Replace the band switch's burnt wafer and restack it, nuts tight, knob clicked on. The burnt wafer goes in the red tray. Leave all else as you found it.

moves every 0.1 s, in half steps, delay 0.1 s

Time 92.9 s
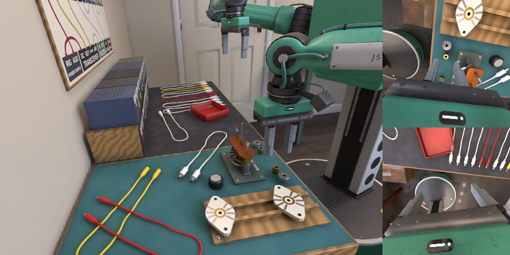C527 R537537468500600500456500590110e532496560 L546571357501600499402501483034e628514314

L480394511e474452520
L453416519500500500505
L427456530
L416504534500500500506
L429550529
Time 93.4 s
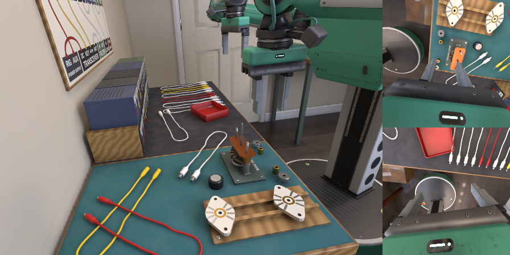C527 R537537468500600500456500590110e532496560 L537548361501600499402501483044e619502320

L459586515
L485606505e481550509
L501600498
L503574497
L503546499
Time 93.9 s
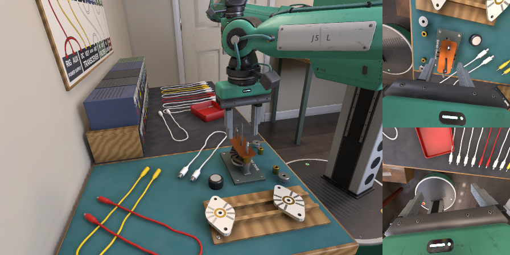C527 R537537468500600500456500590110e532496560 L526568365501600499402501483050e610512326

L502520501
hold
hold
L503496499500500500477
hold
